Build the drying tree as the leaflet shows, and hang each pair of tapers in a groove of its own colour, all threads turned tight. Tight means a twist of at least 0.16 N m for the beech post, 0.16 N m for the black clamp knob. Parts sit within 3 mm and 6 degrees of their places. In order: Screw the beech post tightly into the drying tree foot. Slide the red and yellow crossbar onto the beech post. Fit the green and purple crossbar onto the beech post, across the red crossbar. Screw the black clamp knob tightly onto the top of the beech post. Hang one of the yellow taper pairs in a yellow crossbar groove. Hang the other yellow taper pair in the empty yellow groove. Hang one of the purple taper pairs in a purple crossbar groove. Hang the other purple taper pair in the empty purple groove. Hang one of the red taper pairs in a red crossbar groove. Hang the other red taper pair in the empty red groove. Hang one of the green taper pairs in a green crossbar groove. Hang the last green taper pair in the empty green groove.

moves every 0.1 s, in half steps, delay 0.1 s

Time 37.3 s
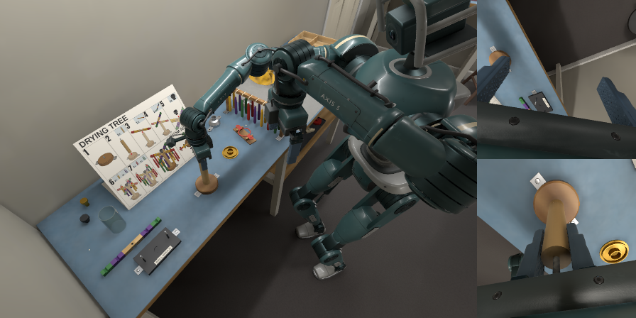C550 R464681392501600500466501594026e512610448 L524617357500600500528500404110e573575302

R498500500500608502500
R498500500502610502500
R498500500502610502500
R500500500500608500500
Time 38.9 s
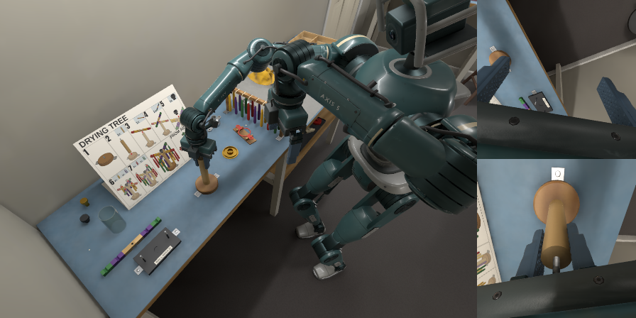C550 R463681392500600500593500463032e513605445 L523617357500600500528500404110e573575302

hold
R500500500500492500500
R500500500500454500500
R502502500500414500500
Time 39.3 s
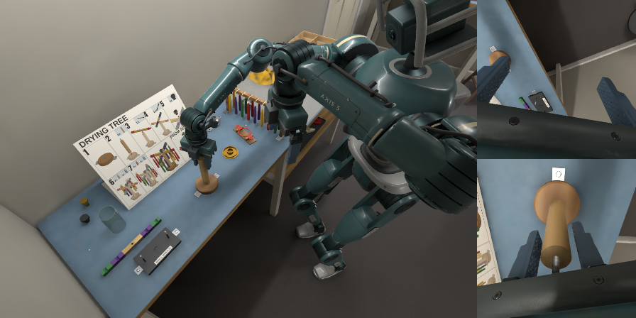C550 R463681392500600500594500465039e513605445 L523617357500600500528500404110e573575302

R502502500500394500500
R500500500500392498500
R498498500500392498500
R498500500500390500500
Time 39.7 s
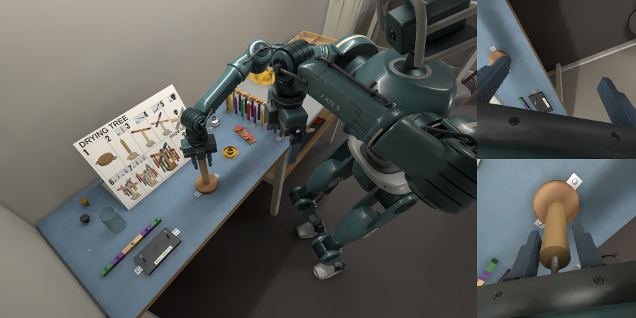C550 R464681392500600500594499534039e512607446 L523617357500600500528500404110e573575302

R500502502500392500500
R500500500500392500500
R500500500500390500500
R500500500500390500500
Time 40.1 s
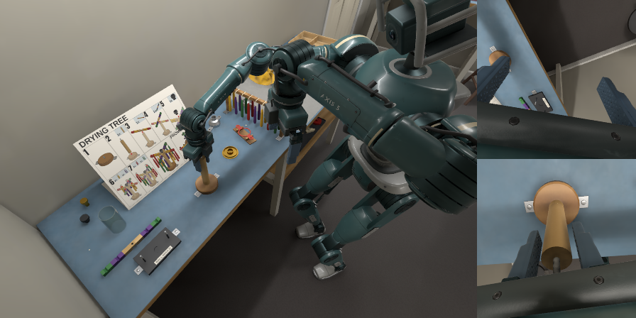C550 R463681392500600500540500592039e512609448 L523617357500600500528500404110e573575302

R500500500500392500500e500502502
R500500500500392500500
R500500500500392500500
R500500500500392500500
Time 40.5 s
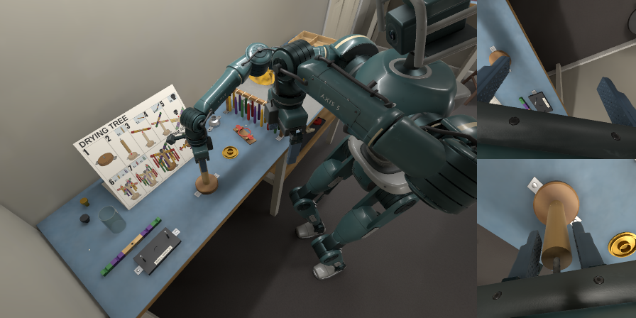C550 R463681392500600500461500592039e512610448 L523617357500600500528500404110e573575302

R500500500500392500500
R500500500500392500500
R500500500502392500500
R500500500500392500500
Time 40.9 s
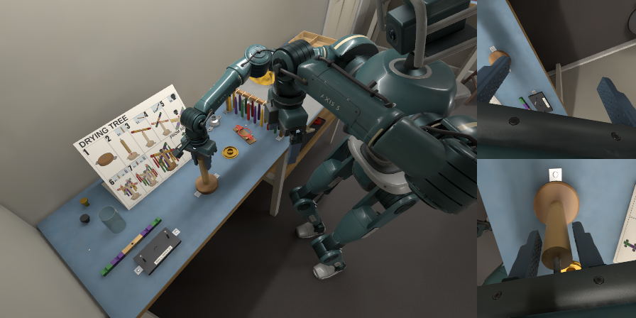C550 R464681392500600500407500535039e511612449 L523617357500600500528500404110e573575302

R500500500500392500500
R500500500500392500500
R500500500502392500500
R500500500502392498500e501502496
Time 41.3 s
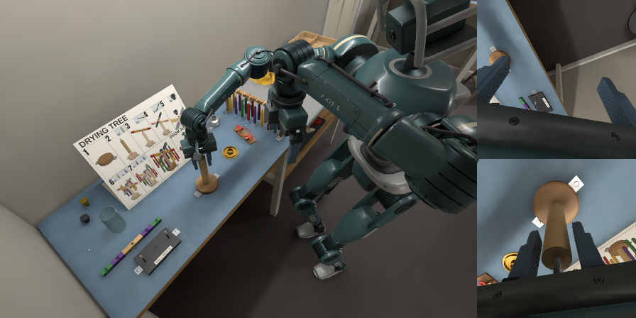C550 R464681392500600500410500457039e511614450 L523617357500600500528500404110e573575302

R500500500500392498500
R500500500500392500500
R500502500500392500500
R500500500500398500500
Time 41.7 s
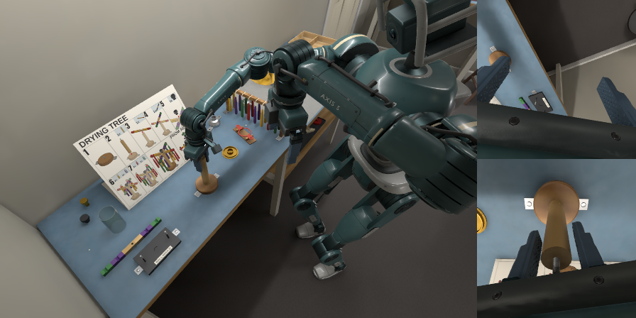C550 R464681392500600500469500405039e511614450 L523617357500600500528500404110e573574302

R500500500500436500500
hold
hold
R500500500500500500461
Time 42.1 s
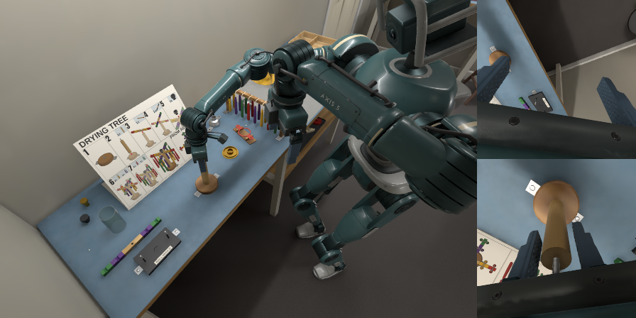C550 R464681392500600500518500402039e511615450 L523617357500600500528500404110e573574302

hold
hold
hold
R500500500500508500500
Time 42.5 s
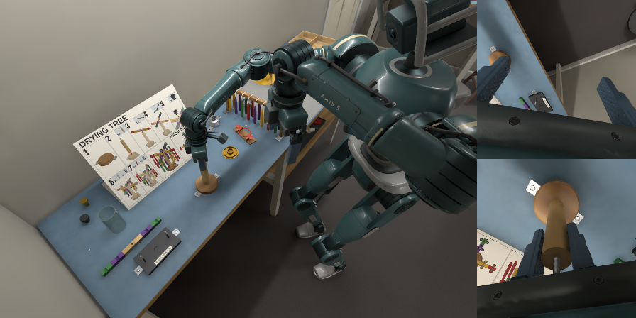C550 R464681392500600500518500402027e511615450 L523617357500600500528500404110e573574302

R500500500500546500500
R500500500500586500500
R500500500500604500500e499492494
R500500500500608500500
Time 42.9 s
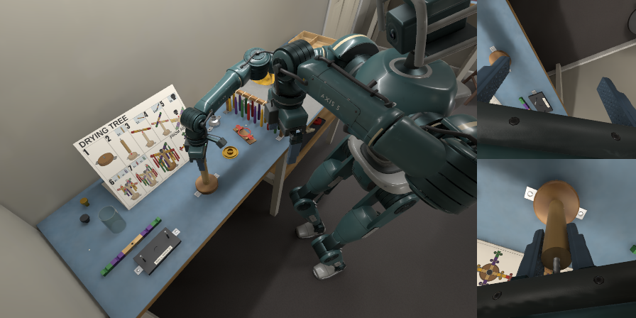C550 R464681392500600500485500401026e511615450 L523617357500600500528500404110e573574302

R500500500500610500500
R500500500500610500500
R500500500500608500500
R500500500500608500500
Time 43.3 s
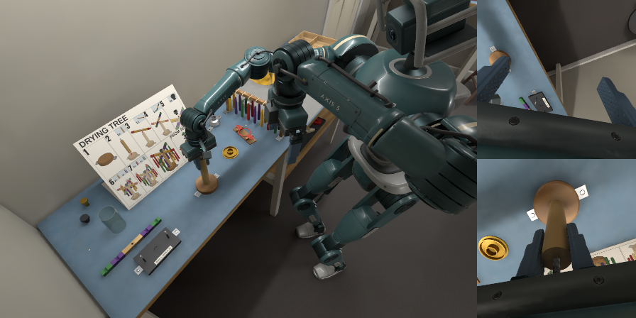C550 R464681392501600500418500443026e511614449 L523617357500600500528500404110e573575302

R500500500500608502500e500488498
R500500500500608502500
R500500500500608502500
R500500500500608502500
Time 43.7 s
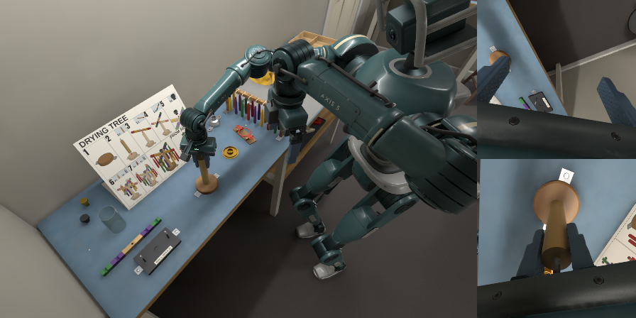C550 R464681392501600500402501520026e512612449 L523617357500600500528500404110e573574302

R500500500500608502500
R500500500500610502500
R500500500500608502500
R500500500500610502500e501486496
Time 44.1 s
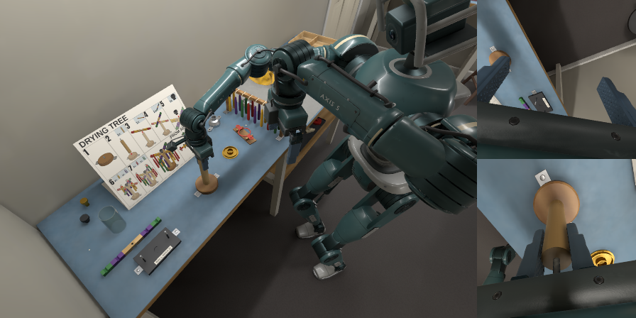C550 R464681392501600500447501585026e512611448 L523617357500600500528500404110e573575302

R500500500500610502500
R500500500500608502500
R500500500502608502500
R500500500502610502500
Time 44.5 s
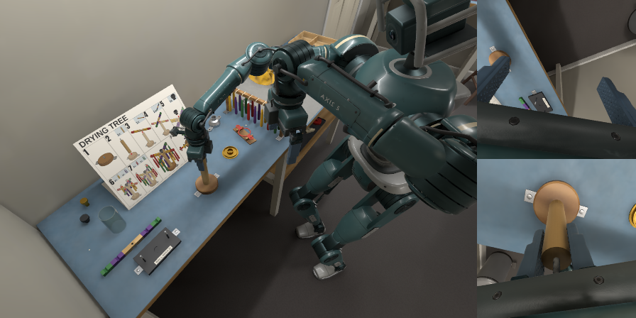C550 R463681392501600500524500597026e512609448 L523617357500600500528500404110e573575302

R500500498500612500500
R500500500500614500500
R500500500500612500500
R500500502500612500500
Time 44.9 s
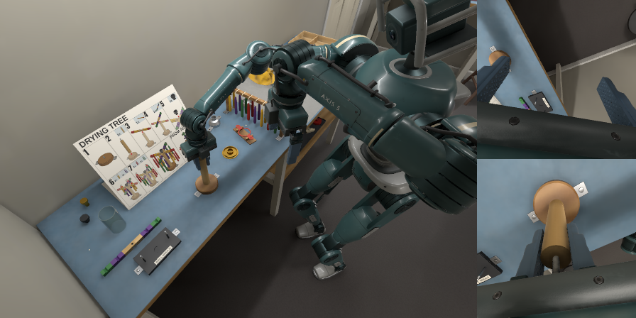C550 R464681392500600500587500550027e512608447 L523617357500600500528500404110e573575302

R500500502500612500500e505486495
R500500502500604500500
R500500500500568502500
R500500500
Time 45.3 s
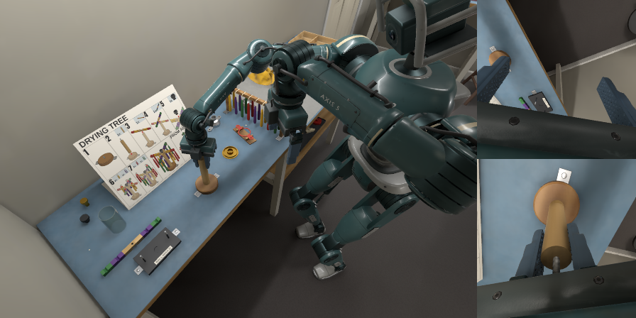C550 R463681392501600500596499474028e513606445 L523617357500600500528500404110e573575302

hold
hold
R500500500500512500500
R500500500500522500500
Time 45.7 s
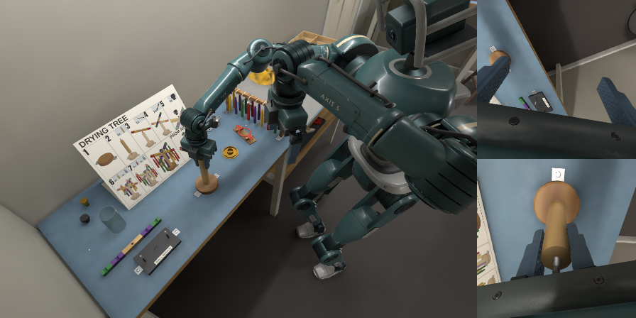C550 R463681392500600500593500463027e513605445 L523617357500600500528500404110e573575302

R500500500500518500500
hold
hold
R500500500500502502519
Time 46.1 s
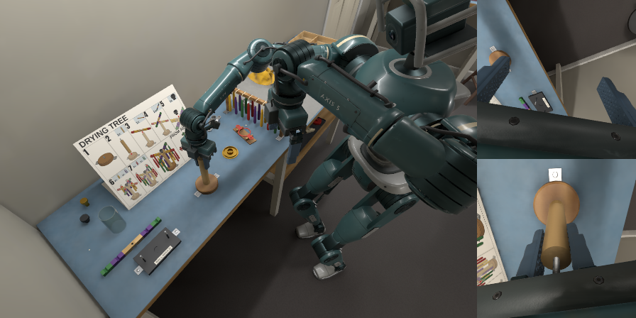C550 R463681392501600500589499454027e513605445 L523617357500600500528500404110e573575302

hold
hold
R500498500500502500500
R500500500
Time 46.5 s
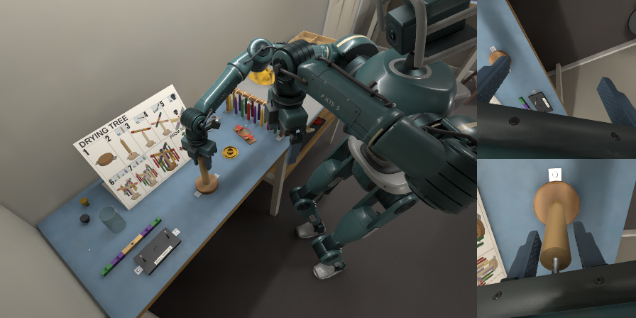C550 R464681392500600500589500454046e513605445 L523617357500600500528500404110e573575302

hold
hold
R498474500
R498446500
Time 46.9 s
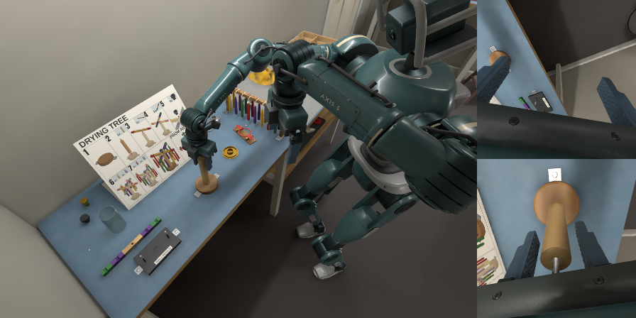C550 R464681392500600500588500453046e513605445 L523617357500600500528500404110e573575302

R500420500
R502412502500498500524
R502430519500490500500
R503460540500480500500
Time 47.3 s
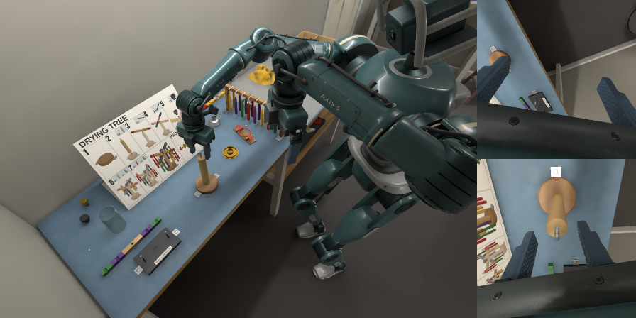C550 R464664393500600500589500455055e514597447 L523617357500600500528500404110e573575302

R505484559500470498500
R505496569500464498500
R506502571500462500500
R508504572500462500500
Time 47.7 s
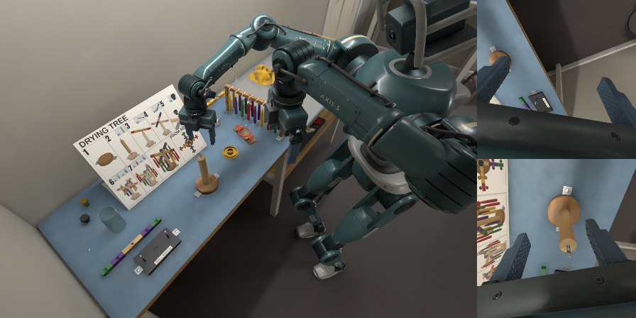C550 R464661406500600500597500476070e515593458 L523617357500600500528500404110e573575302

R508506572500462500500
R506506573500462500500
R506508573500462500500
R506508573502460498500
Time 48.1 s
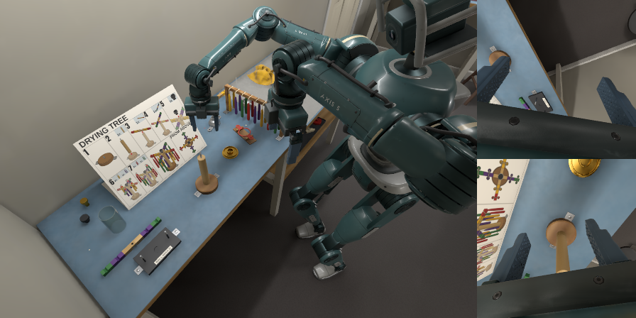C550 R466662421500600500600500505070e517592474 L523617357500600500528500404110e573575302

R506508571502462498500
R507508569500462500500
R506508571500462500500e521520562
R506506573500462500500
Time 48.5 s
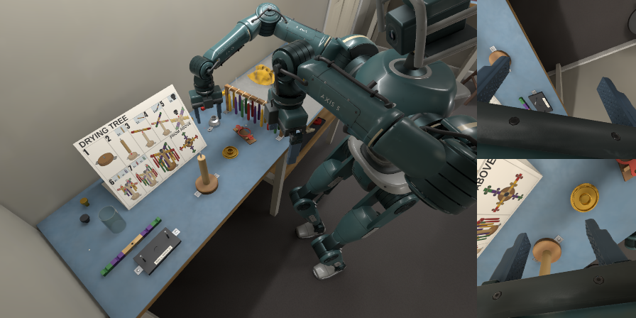C550 R467664437500600500594500534070e521594486 L523617357500600500528500404110e573575302

R506508573500462500500
R506508571500460500500
R506506571502462500500
R506506571502462500500
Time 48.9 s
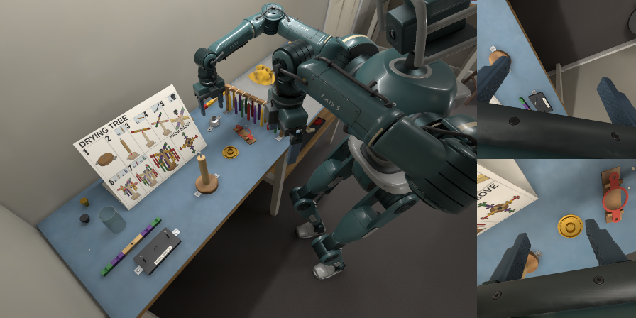C550 R469665453500600500580500560070e526598499 L523617357500600500528500404110e573574302

R506508571500462500500
R506508571500462498500
R506508571500462498500
R506506571502462500500
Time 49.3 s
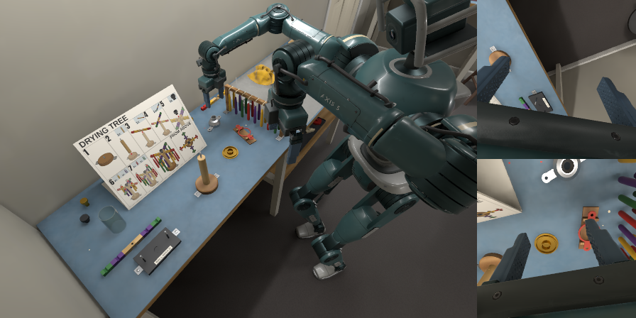C550 R470667468500600500560500580070e533602508 L523617357500600500528500404110e573574302

R506508571502460500500
R506508571500460500500
R506508571500462500500
R506506573500462500500
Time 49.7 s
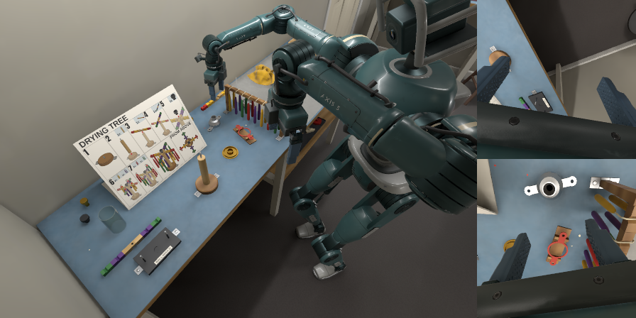C550 R471668484500600500535500594070e539605515 L523617357500600500528500404110e573574302

R506506571500462500500
R506508571500462500500
R506508573502460500500
R506508573502460500500
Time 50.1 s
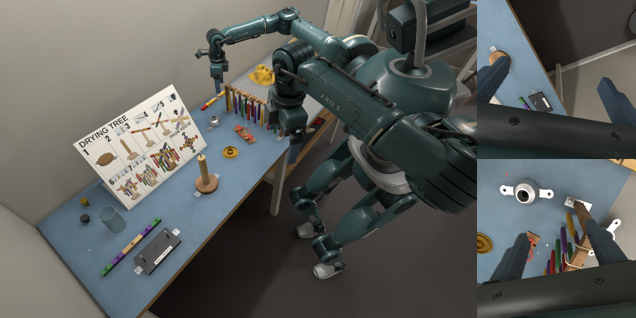C550 R473670500500600499507501600070e545609520 L523617357500600500528500404110e573574302

R506508571500462500500
R506508571500462500500
R506508571502462500500
R507510567502462498500
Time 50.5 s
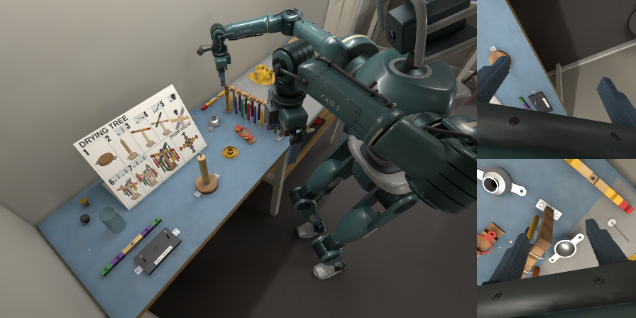C550 R474671515500600499478500597070e549611523 L523617357500600500528500404110e573574302

R505520559500462498500
R503530548500462500500
R504542538500460500500
R503552530500460500500
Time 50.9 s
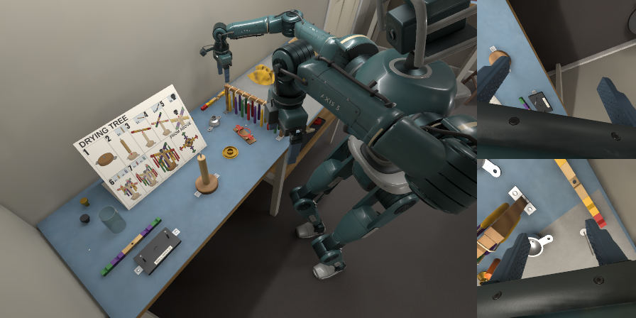C550 R475677527500600499451500587070e550613524 L523617357500600500528500404110e573574302

R501562521502462500500
R501566513502462500500
R500562508500466500500
R501554506500472500500
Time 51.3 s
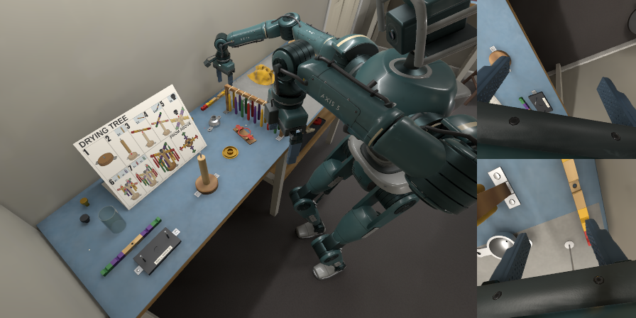C550 R475690531500600500428500570070e548616523 L523617357500600500528500404110e573574302

R500532502500482500500
hold
R500500500
hold
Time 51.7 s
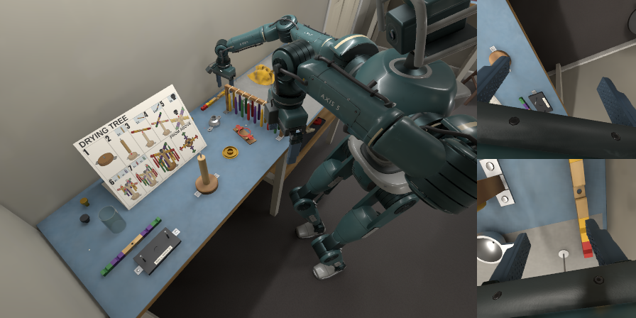C550 R475696532500600500421500562070e546617521 L523617357500600500528500404110e573574302

R500502502
R489518504
R476536505
R472548506
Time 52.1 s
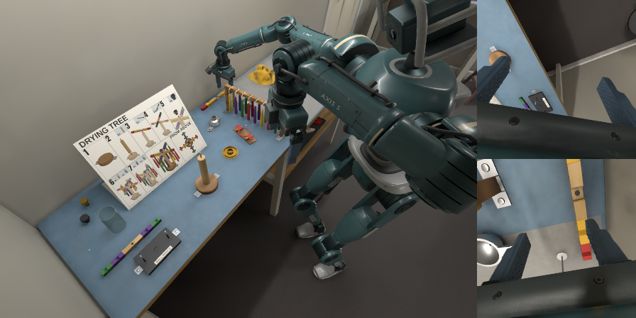C550 R474699532500600500421500562070e545618520 L524617357500600500528500404110e573574302

R476550507
R485546505
R495540503
R500524502
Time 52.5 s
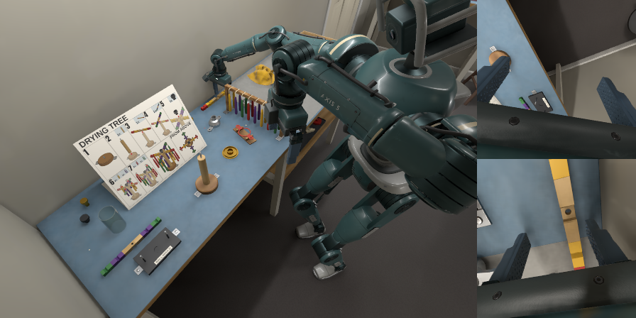C550 R469709533500600499421501562070e536624513 L523617357500600500528500404110e573574302

hold
hold
R500500498502498500460
R500500500502498500460
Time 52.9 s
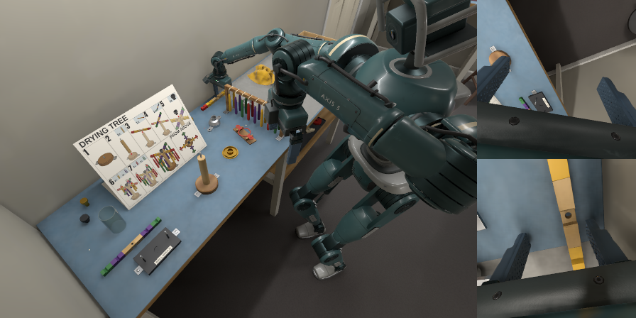C550 R469711533500600500421500562070e535626512 L523617357500600500528500404110e573574302

R500500500500500500460
R500500500500502500460
R500500500500500500460
R500500500500500500461
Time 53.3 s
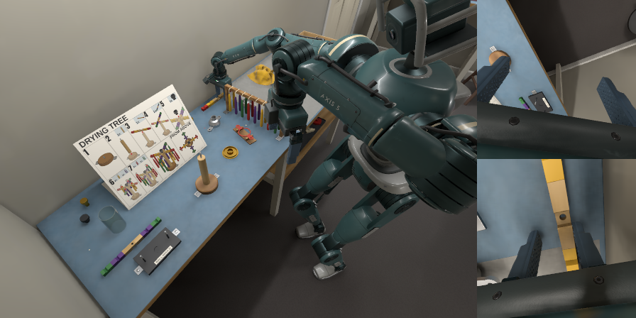C550 R469711533500600500421500562035e535626512 L523617357500600500528500404110e573574302

hold
R500500500
hold
hold
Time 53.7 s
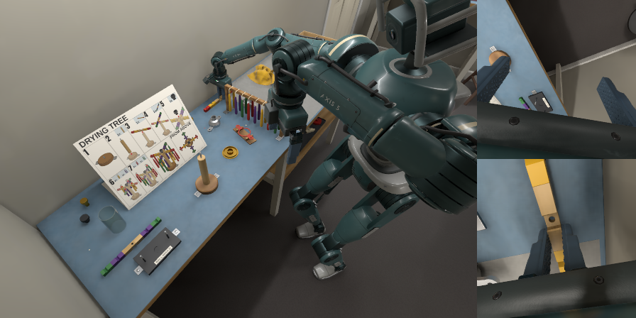C550 R469711533500600500421500562015e535626512 L523617357500600500528500404110e573574302

hold
hold
R502478498
R503452495e518464521
R505426495e525454526
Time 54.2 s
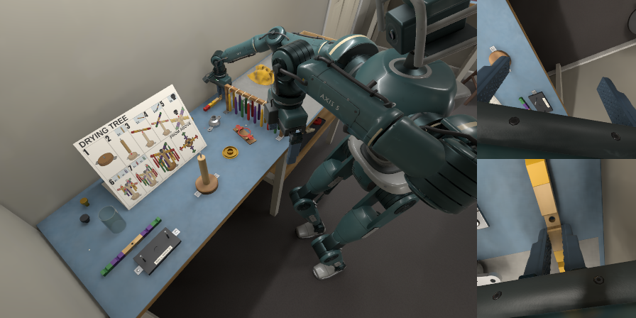C550 R470708533500600500421500562015e536625513 L523617357500600500528500404110e573574302

R506410493498500500500e532462530
R508398492e540468530
R509394486
R515396469
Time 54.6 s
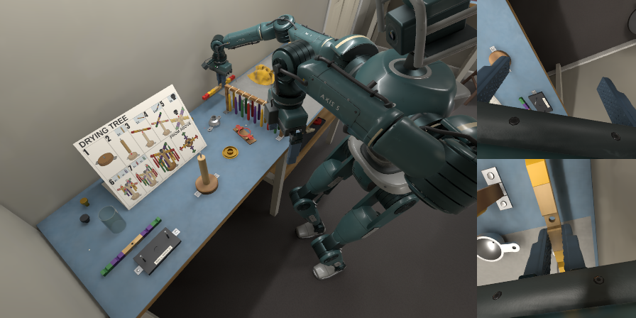C550 R471688532500600500421500562015e543616519 L523617357500600500528500404110e573575302

R521402452
R529416435
R532432421498500500500
R534456407
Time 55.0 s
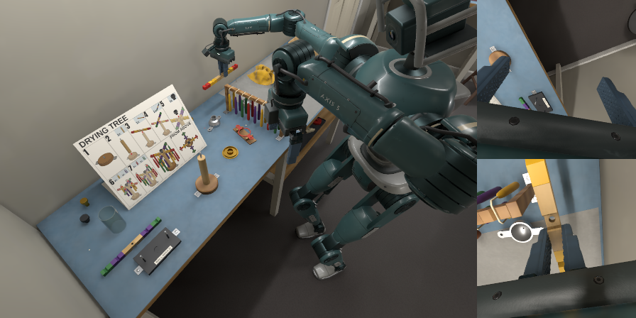C550 R477668520499600500421499561015e552613524 L523617357500600500528500404110e573575302

R536474397
R537484394
R535488391
R536490389
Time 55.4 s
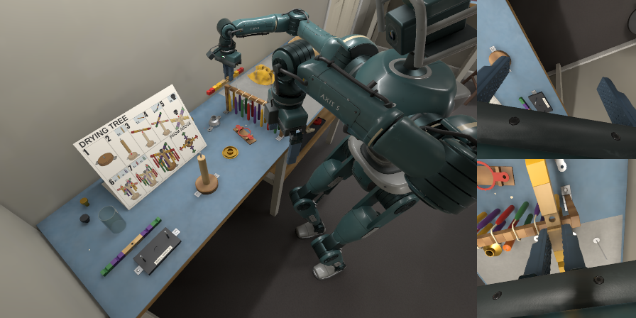C550 R484661499499600501421499561015e555613526 L523617357500600500528500404110e573575302

R535488391e484484490
R529488390e470474481
R520490388
R509492387
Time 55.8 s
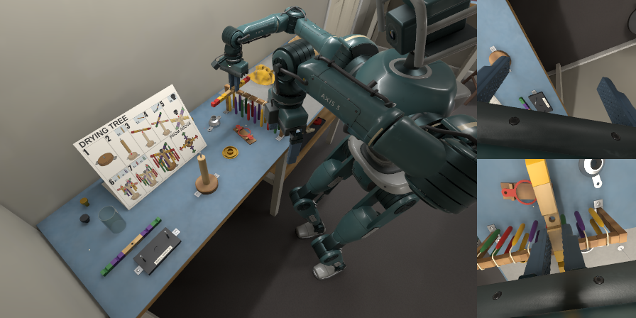C550 R491659475500600501421499561015e551610524 L524617357500600500528500404110e573575302

R499494387498500500500
R487496388
R478500390
R469500392e436468422
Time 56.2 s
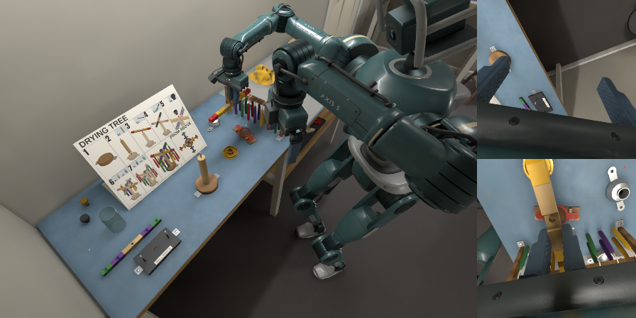C550 R490658451500600501421500562015e538604513 L523617357500600500528500404110e573575302

R463500395
R461500395
R461502395
R460500396
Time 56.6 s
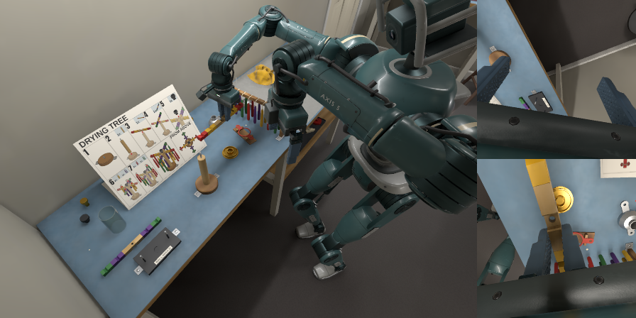C550 R482658428501600500421500561015e524598494 L523617357500600500528500404110e573575302

R459500394
R460502396
R462502399
R468500417
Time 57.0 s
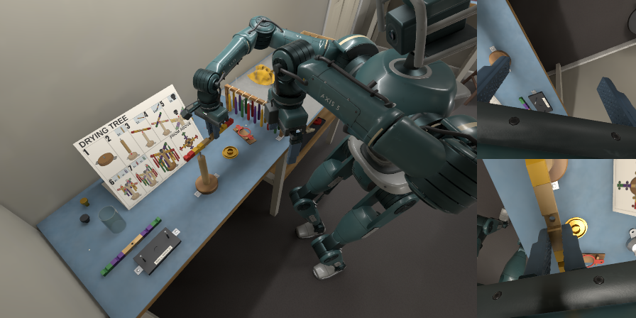C550 R474659405501600500421501561015e515599472 L523617357500600500528500404110e573575302

R477500439
R486500470
hold
R498498502
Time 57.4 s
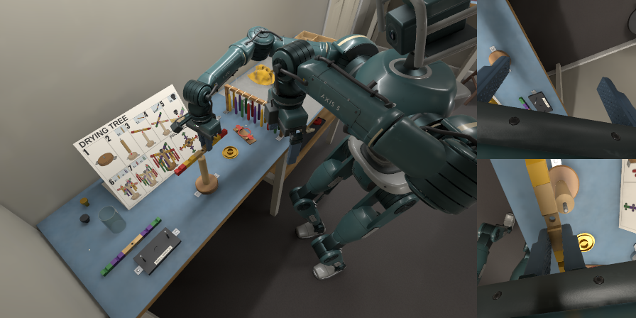C550 R470659394500600500421500561015e513601456 L523617357500600500528500404110e573575302

hold
hold
R495504505
R489508512
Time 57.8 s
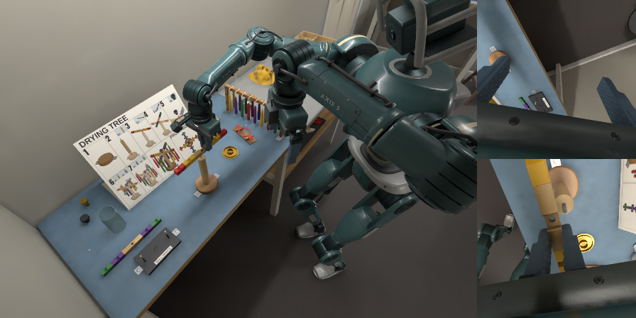C550 R469659394500600500421500561015e513601456 L523617357500600500528500404110e573575302

R486510515502500498500
R487508511
R492506506
hold
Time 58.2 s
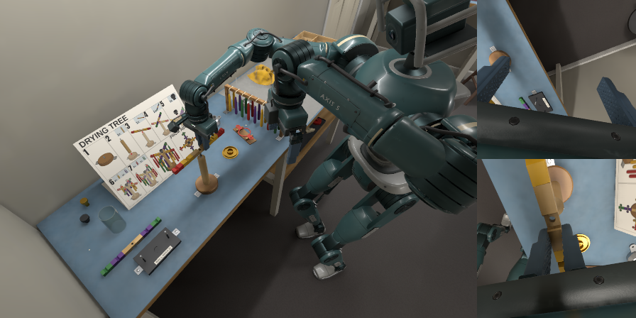C550 R467660396501600501421500561015e513602456 L523617357500600500528500404110e573575302

hold
hold
R500504498
R502510498
R502514500
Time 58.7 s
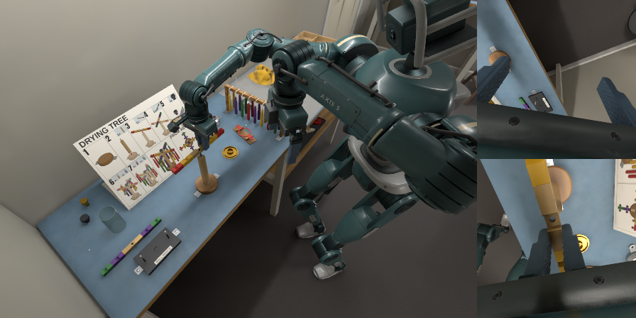C550 R467661397501600501421500561015e512602456 L523617357500600500528500404110e573575302

R500516500
R500520500
R500522500
R500522500
